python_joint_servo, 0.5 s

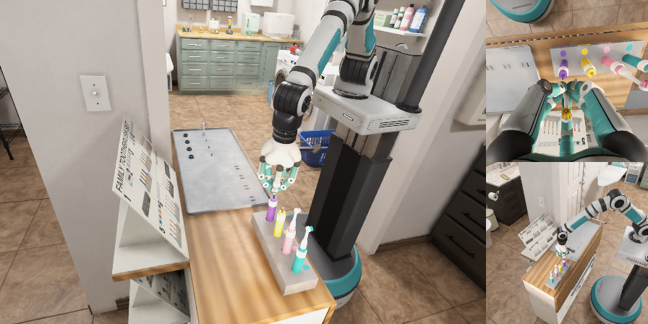R joints -34 41 89 -1 50 8, 556 328 179, 0 -1 -100, 90 44 -1, 8, tips 0 -12 147, 11 -4 147, 6 9 147, -8 10 146, -12 -4 147. Torso joints 814. Base. Camera 902 851 632, -35 -77 -53, -93 37 9
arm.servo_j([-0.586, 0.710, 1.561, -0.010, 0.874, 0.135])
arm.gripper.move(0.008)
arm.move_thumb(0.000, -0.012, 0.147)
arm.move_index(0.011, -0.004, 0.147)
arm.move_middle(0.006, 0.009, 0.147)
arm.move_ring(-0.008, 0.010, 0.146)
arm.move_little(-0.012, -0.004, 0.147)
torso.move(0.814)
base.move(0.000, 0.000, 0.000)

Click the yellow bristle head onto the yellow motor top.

arm.servo_j([-0.662, 0.797, 1.442, -0.004, 0.900, 0.215])
arm.gripper.move(0.000)
arm.move_thumb(0.000, -0.004, 0.142)
arm.move_index(-0.002, 0.000, 0.140)
arm.move_middle(-0.001, -0.001, 0.139)
arm.move_ring(-0.001, 0.001, 0.140)
arm.move_little(0.001, 0.000, 0.139)
